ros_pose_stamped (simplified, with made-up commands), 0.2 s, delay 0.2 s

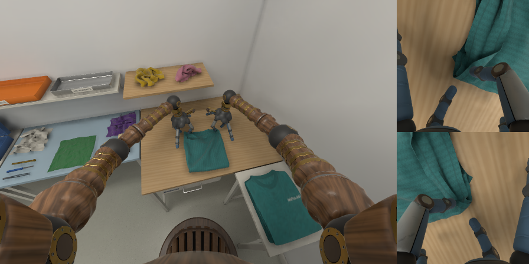R 818 -152 838, -6 14 -99, 57 -81 -15, 48, tips 0 -34 179, 145 0 158, 0 34 179, -146 0 158. L 780 102 839, -1 -15 -99, -26 -95 15, 47, tips 0 33 179, 146 0 158, 0 -33 179, -146 0 158. Base. Head 0 52. Camera 115 0 1696, 61 0 -79, 0 -100 0
right_pose: {position: {x: 0.8183, y: -0.1524, z: 0.8384}, orientation: {x: -0.950, y: -0.302, z: 0.006, w: 0.075}}
right_gripper: {position: 0.0478}
right_thumb: {thumb_x: 0.0000, thumb_y: -0.0337, thumb_z: 0.1790}
right_index: {index_x: 0.1452, index_y: 0.0000, index_z: 0.1580}
right_middle: {middle_x: -0.0002, middle_y: 0.0337, middle_z: 0.1788}
right_ring: {ring_x: -0.1459, ring_y: 0.0002, ring_z: 0.1576}
left_pose: {position: {x: 0.7800, y: 0.1023, z: 0.8389}, orientation: {x: 0.989, y: -0.129, z: 0.004, w: 0.077}}
left_gripper: {position: 0.0470}
left_thumb: {thumb_x: 0.0000, thumb_y: 0.0332, thumb_z: 0.1790}
left_index: {index_x: 0.1461, index_y: -0.0001, index_z: 0.1576}
left_middle: {middle_x: -0.0003, middle_y: -0.0334, middle_z: 0.1793}
left_ring: {ring_x: -0.1456, ring_y: 0.0000, ring_z: 0.1576}
base: {forward: 0.0000, left: 0.0000, turn_left: 0.000}
head: {pan: -0.001, tilt: 0.909}

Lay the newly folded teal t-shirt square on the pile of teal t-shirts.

right_pose: {position: {x: 0.8128, y: -0.1526, z: 0.8344}, orientation: {x: -0.960, y: -0.275, z: 0.012, w: 0.058}}
right_gripper: {position: 0.0503}
right_thumb: {thumb_x: 0.0000, thumb_y: -0.0351, thumb_z: 0.1790}
right_index: {index_x: 0.1456, index_y: 0.0000, index_z: 0.1577}
right_middle: {middle_x: -0.0002, middle_y: 0.0342, middle_z: 0.1788}
right_ring: {ring_x: -0.1460, ring_y: 0.0002, ring_z: 0.1572}
left_pose: {position: {x: 0.7749, y: 0.1006, z: 0.8342}, orientation: {x: 0.991, y: -0.114, z: -0.004, w: 0.062}}
left_gripper: {position: 0.0503}
left_thumb: {thumb_x: 0.0000, thumb_y: 0.0350, thumb_z: 0.1790}
left_index: {index_x: 0.1458, index_y: -0.0001, index_z: 0.1577}
left_middle: {middle_x: -0.0003, middle_y: -0.0345, middle_z: 0.1793}
left_ring: {ring_x: -0.1453, ring_y: 0.0000, ring_z: 0.1577}
head: {pan: 0.000, tilt: 0.909}
